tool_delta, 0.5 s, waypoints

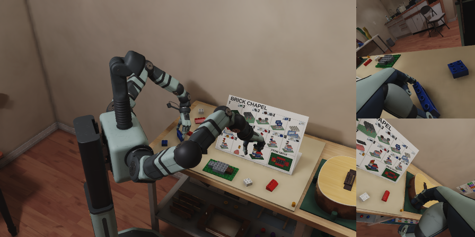R 281 1002 1175, 0 100 -1, 91 1 42, 45, tips 12 10 104, 19 68 105, 5 68 105, -8 34 55. L -13 1287 1665, -29 95 -11, -38 0 92, 52, tips 12 6 104, 13 -81 106, 5 -37 63, -9 -34 56. Base. Camera 1335, -1 58 81, 100 2 0

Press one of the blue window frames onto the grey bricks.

R500500500500500500501t500500500i500501500m500501500r500500499 L500500503500500500491t500493500i500500499m500500500r500500500 B500500500
